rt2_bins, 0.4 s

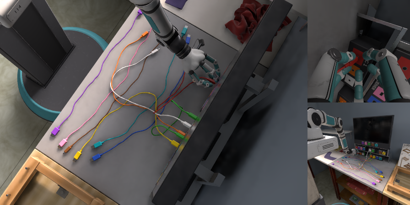R 753 197 49, 90 -9 -43, 29 -61 73, 35, tips 0 -25 147, 25 -8 147, 16 23 147, -14 20 147, -24 -8 147. Base. Camera 748 -244 1274, -11 19 -98, 85 53 1

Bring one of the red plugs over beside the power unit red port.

0 116 128 123 127 107 143 219 128 134 128 121 130 127 122 120 127 131 124 128 131 129 128 128 128 128
